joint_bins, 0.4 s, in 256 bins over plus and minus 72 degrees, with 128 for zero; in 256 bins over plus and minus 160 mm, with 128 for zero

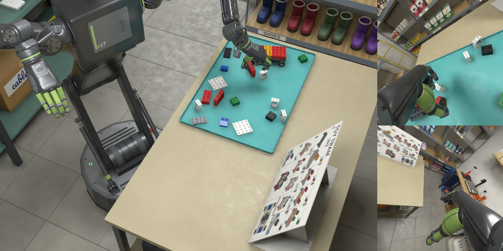R joints 6 114 31 117 -72 79 -142, 368 -325 1263, 0 0 -100, 100 0 0, 96, tips 15 -12 123, 21 106 124, 4 106 125, -13 107 122, -28 104 102. L joints 63 90 -87 119 39 -69 96, 378 489 905, -1 1 -100, -63 -77 0, 33, tips 16 -14 109, 15 -80 110, 6 -44 74, -10 -40 66, -21 -39 60. Torso joints 456. Base. Camera 1391 -532 2323, -52 34 -78, 58 81 -3

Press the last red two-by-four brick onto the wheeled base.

128 128 128 128 128 128 128 255 128 128 128 128 128 128 128 128 128 128 128 128 128 128 128 122 134 126 140 121 154 102 87 128 128 128 128 128 128 128 128 128 128 128 128 128 128 128 128 128 128 128
